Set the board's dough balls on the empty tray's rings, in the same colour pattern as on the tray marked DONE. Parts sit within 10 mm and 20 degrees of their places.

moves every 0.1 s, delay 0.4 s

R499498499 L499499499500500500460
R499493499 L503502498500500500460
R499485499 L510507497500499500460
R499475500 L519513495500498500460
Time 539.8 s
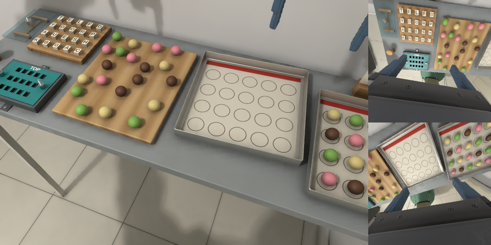C555 R544565337500600500588500453110e576530216 L418566398500600500588500453110e294530379

R499467500 L527519494500498500474
R499459499e493484510 L533523493500498500500e534503511
R499452499e491480510 L538528491500497499500e539504511
R498452499e491481512 L540529490500496499500
R498460499e493486512 L539530491500496500500
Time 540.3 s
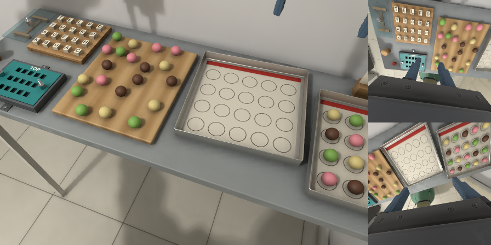C555 R544557337500600500588500453110e576528217 L424570397500600500589500454038e299531381

R499468499e494489511 L540531491500497500500
R499476499e495492511 L541532491501497499500
R499485500 L539532491501497499500
R498493499 L538532491500497499500
L537533491500497499500
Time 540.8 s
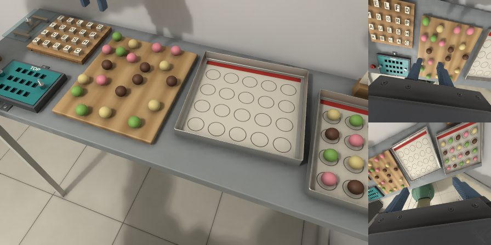C555 R544535337500600500588500453110e572519219 L446587393499600499592501460038e318532387

L537535491500496500500
L532531493500497500500e541516502
R498498500 L527527494500498499500
L520521495501498499500
L513517496501498499500
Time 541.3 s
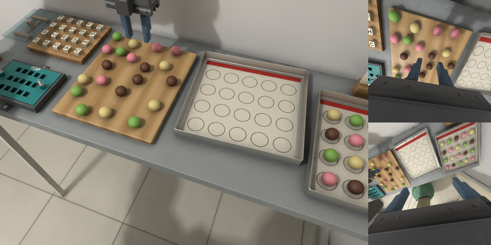C555 R545530337500600500588500453110e570516220 L468606389500600500594500466038e340539391

L507508497500499499500
L502502499
hold
hold
hold
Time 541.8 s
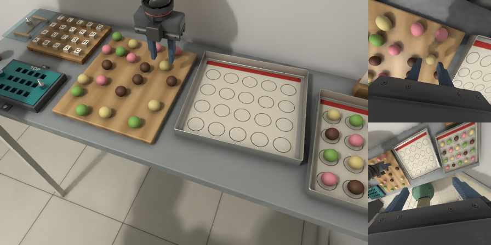C555 R544530337500600500588500453110e570516220 L481619387500600500595500470038e355545392

hold
R498498499 L498498499
R497497499 L498497499
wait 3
L498509500
L498518501
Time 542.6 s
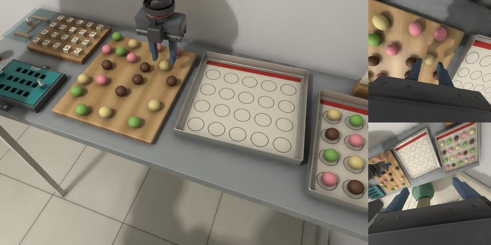C555 R544530337500600500588500453110e570516220 L481619387500600500595500470038e356545392

L498517501
L499509500
hold
L499499499
L499498499500500500488
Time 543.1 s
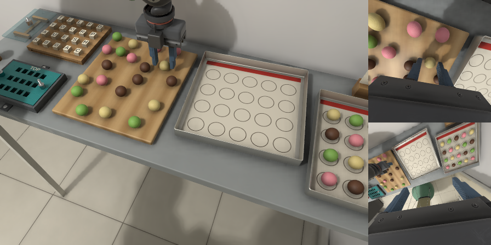C555 R544530337500600500588500453110e570516220 L481624387500600500595500470038e356548392

hold
L499499500
hold
L499497500
L499490499
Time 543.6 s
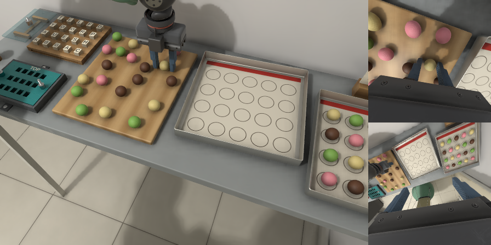C555 R544530337500600500588500453110e570515220 L481626387500600500595500470027e356549392

L501482499e506494498
L510477497e515491496
L521476494
L534483490
L543492488
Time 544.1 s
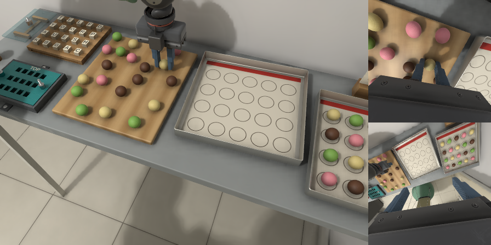C555 R544530337500600500588500453110e570515220 L481624387500600500595500470026e356549392

L547497487
L547498487e553505485
L547498486
L546497487
L546498487
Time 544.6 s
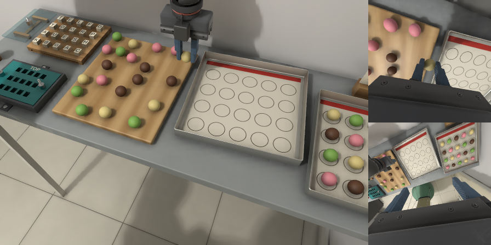C555 R544530337500600500588500453110e570516220 L499616383500600500595500470026e370544389

L548499486
L547499487
L547499487
L546499487
L546501487
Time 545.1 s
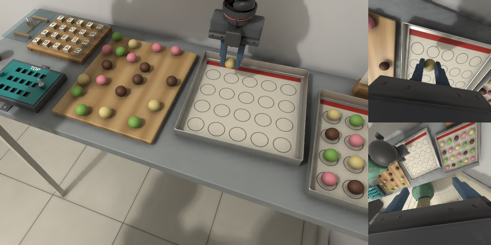C555 R544530337500600500588500453110e570515220 L526615377499600499595500470026e397546381

L540504489
L531508491
L522509494
L513508496
L505504498
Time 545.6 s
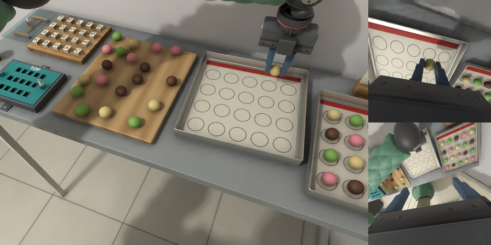C555 R544530337500600500588500453110e570515220 L552617370499600499595501470026e423551366

hold
hold
hold
L499510500
L499521500
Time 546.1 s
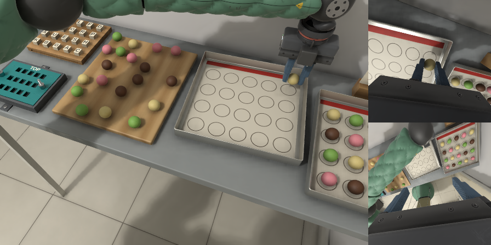C555 R544530337500600500588500453110e570515221 L562621368500600500595500470026e435556357

L498518499
L498507500500500500512
L498500500
hold
hold
L498497500
